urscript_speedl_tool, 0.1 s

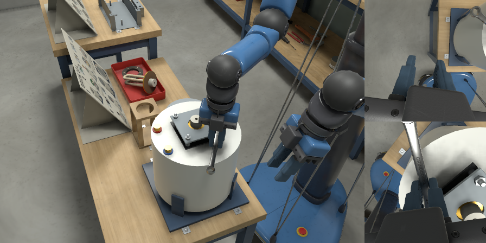R 98 687 642, 0 100 -3, -97 1 23, 13. L 218 608 484, -37 93 -8, -22 0 98, 30. Base. Camera 1691, 1 69 72, 100 -1 0

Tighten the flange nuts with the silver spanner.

speedl(in_tool([-0.004, 0.009, 0.000, 0.01, 0.05, 0.09]), a=5) # right
rq_move(255) # right
speedl(in_tool([0.000, 0.000, 0.000, 0.00, 0.00, 0.00]), a=5) # left
rq_move(174) # left
set_base([0.000, 0.000, 0.00])
